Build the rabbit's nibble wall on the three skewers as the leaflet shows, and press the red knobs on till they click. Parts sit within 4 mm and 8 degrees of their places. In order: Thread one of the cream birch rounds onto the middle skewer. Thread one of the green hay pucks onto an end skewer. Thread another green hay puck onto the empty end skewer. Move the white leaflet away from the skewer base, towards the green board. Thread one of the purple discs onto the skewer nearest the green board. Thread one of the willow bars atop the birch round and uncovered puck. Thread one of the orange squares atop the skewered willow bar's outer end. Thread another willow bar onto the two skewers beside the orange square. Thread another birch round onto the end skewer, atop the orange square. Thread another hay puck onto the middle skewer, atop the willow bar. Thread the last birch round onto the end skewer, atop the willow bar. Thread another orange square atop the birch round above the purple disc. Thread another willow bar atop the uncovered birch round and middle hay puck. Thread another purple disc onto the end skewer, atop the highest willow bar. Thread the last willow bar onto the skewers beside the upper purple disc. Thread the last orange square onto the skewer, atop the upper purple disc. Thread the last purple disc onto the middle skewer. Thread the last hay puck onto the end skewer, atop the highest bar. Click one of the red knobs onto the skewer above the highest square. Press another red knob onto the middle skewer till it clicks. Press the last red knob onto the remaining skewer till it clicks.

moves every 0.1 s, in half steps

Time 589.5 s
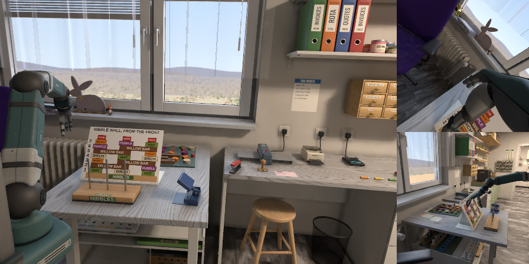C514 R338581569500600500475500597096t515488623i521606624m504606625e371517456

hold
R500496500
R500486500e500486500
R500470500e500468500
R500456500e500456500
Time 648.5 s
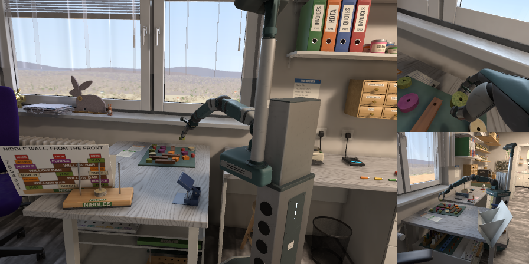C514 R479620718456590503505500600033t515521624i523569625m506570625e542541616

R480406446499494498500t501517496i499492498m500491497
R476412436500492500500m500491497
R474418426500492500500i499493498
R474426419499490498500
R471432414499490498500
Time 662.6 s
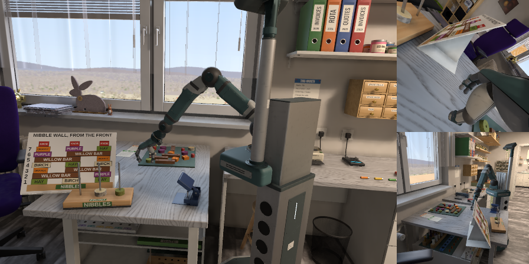C514 R435624593501599515401499515054t515512624i524581625m506581625e519507564

R496508612522492497500
R491510612521492498500
R489512609521492498500
R488514607521492498500
R486516608519494499500
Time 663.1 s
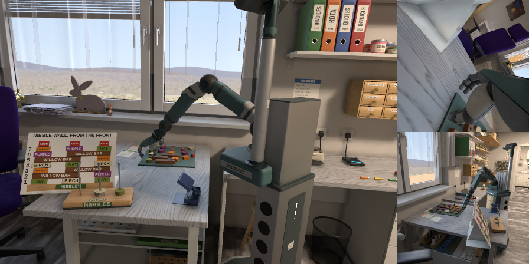C514 R432627621502594533400500507054t515512624i524581625m506581625e517516576

R487522605517496500500
R489524587514496500500
R492524563512498499500
R496520537
R499516520504500502500
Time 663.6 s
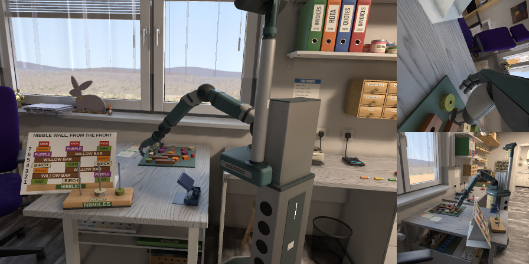C514 R430633641502590543400500505054t515512624i524581625m506581625e515527584

R498510508
R499504503
hold
hold
R500500500
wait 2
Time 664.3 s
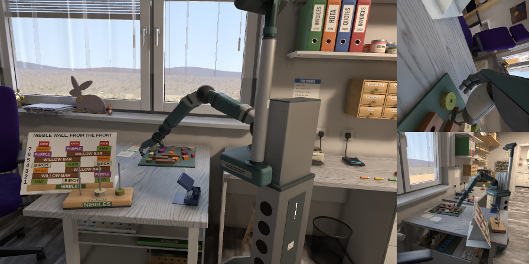C514 R430634642502590544400500505054t515512624i524581625m506581625e514528585

R500520500t500507500i500495500m500495500
R503540501
R503542501i500495500m500495500
R500526500t500504500i500496500m500495500
R500512500t500504500i500496500m500495500
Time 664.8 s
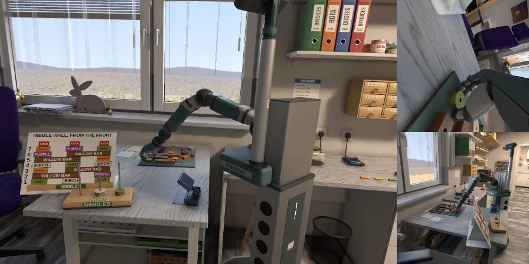C514 R430641642502590544400500505041t515519624i524575625m506575625e513533586

Rt500504500i500496500m500495500
Rt500499500i500496500m501500500
Ri500496500m500501500
R500500500i500496500
R500498500t500504499i499500500m500498499
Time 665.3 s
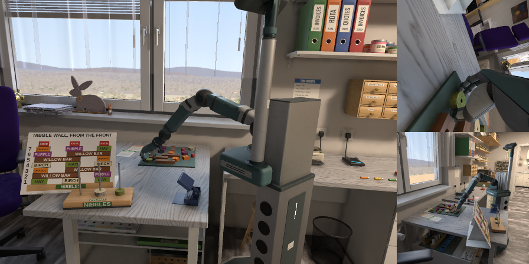C514 R430642642502590544400500505038t515518624i524570625m506574625e513533586

R500492500t501511498i499498499m500495498
R501484497t501517497i499494499m500492498
R505474487500498500500t501517497i499492498m500492498
R511462471500496500500t501510498i499494499m500494499
R521454445500494500500
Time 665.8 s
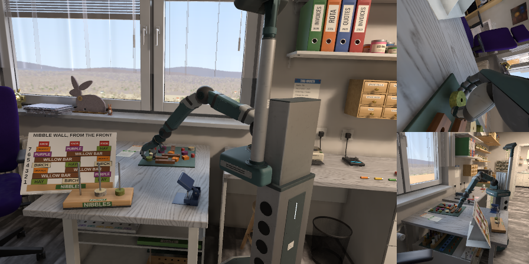C514 R431637639501590544400499504034t515522624i524570625m506572625e514528584

R529450422500492500500t501511498
R535454409499490498500t501513498i499493499m500494499
R537456405499488498500t501515497m500493498
R537460405499488498500t501516497i499492498m500492498
R540460405499488498500
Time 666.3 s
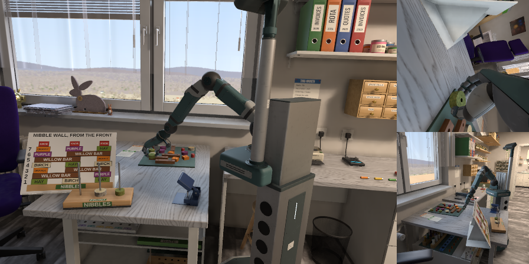C514 R439625617497590544400499494034t515522624i524570625m507572625e521509573

R541462404499488498500
R543462403499486498500
R541462404499486498500
R540462403499486498500
R540464403499484498500
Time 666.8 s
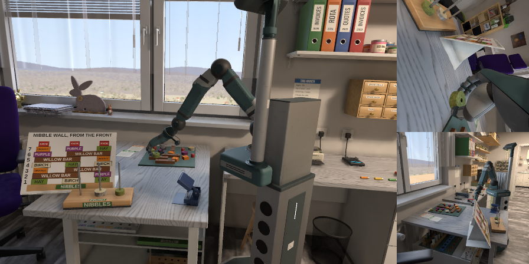C514 R450615593492590543402500482034t515522624i524570625m507571625e531495560

R542464401500484500500
R542462401500482500500
R539462401499482498500
R538462402499480498500
R536462400499480498500
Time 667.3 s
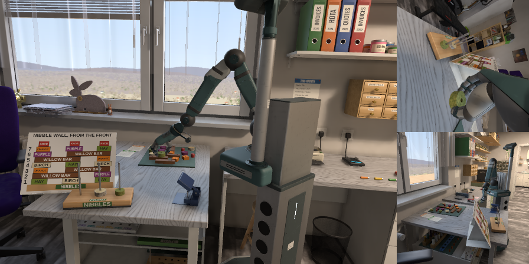C514 R460605568485590542406500467034t515522624i524570625m507571625e545485549

R535462399499478498500
R533464395499476498500
R529464396499474498500
R525464394499474498500
R522466391497474499500
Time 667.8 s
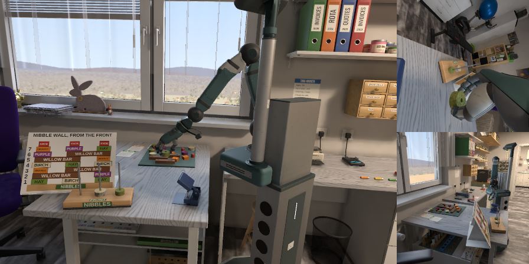C514 R468596543477590538415500448034t515522624i524570625m507571625e560480542

R517468389498472501500
R513474387500472500500
R510480390499472498500
R507494403499478498500
R503506426497484499500
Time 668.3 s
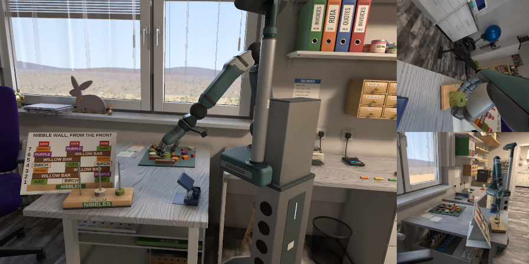C514 R471590517469590532429500430034t515522624i524570625m507571625e565478539

R501510456497490499500
hold
Rt499510498i500496499m499495498
hold
hold
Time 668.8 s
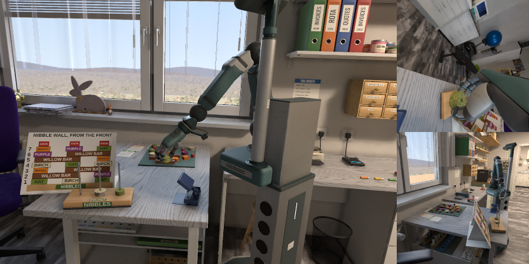C514 R471591512468590530432500427034t514522624i524570625m506572625e563479537

Rt501510498
B499500499
B497500495
B494500490
B491500482
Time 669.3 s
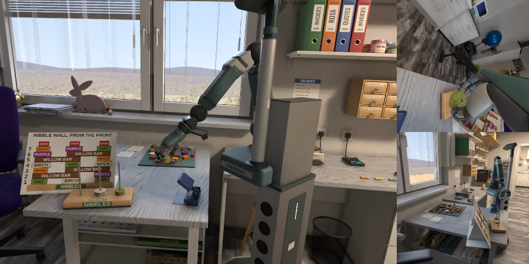C514 R471591511468590530431500427034t514522624i524570625m506572625e564479537

B488500475
R500498500500500500500 B485501469
B482501464
B478501458
R501500502 B475502451
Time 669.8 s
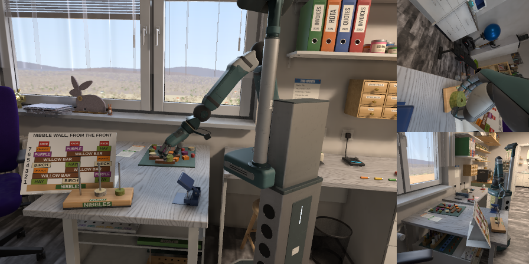C514 R475591515471590533426500433034t514522624i524570625m506572625e570479532

B473502444
B470503439
B467503436
B464503433
B462504430
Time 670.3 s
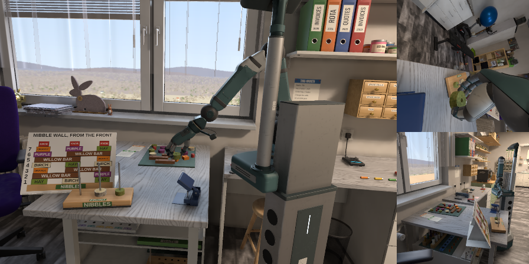C514 R483591523477590538414500448034t514522624i524570625m506572625e579479523

B460504426
B458505424
B456505423
B453505421
B452505421
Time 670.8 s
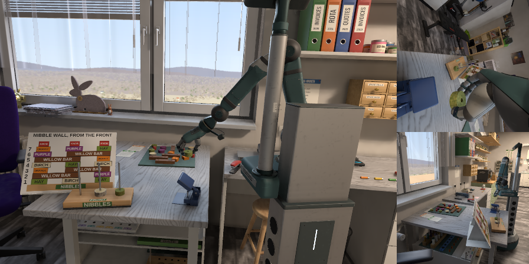C514 R496591533488590542404500473034t514522624i524570625m506572625e589479507

B451506419
R501500502 B450506418
B448506418
B447506418
B447506416
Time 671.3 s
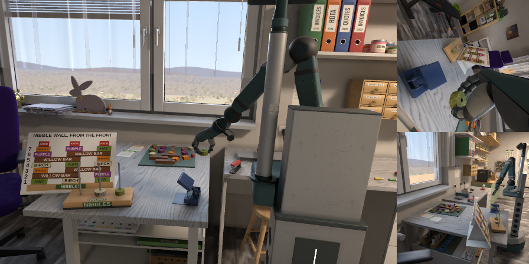C514 R515591539502590544400500504034t514522624i524570625m506572625e594479485

B446506415
B446506414
B446506414
B446506413
B446506414
